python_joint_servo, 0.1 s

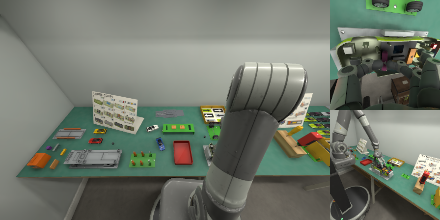R joints -3 19 -29 135 -22 29 67, 384 -224 93, -4 -27 -96, 9 -96 27, 7, tips 0 -17 158, 30 95 176, 0 13 159, -30 95 176. Torso joints 741. Base. Camera 20 163 812, 70 5 -71, 8 -100 0
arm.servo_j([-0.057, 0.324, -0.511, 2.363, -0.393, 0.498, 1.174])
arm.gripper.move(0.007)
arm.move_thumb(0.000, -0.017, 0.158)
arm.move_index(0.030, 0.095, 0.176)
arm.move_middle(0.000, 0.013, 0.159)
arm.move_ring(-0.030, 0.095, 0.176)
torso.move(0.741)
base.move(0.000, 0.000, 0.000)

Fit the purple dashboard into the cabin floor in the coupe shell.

arm.servo_j([-0.023, 0.324, -0.489, 2.355, -0.366, 0.509, 1.138])
arm.gripper.move(0.000)
arm.move_thumb(0.000, -0.009, 0.154)
arm.move_middle(0.000, 0.002, 0.153)
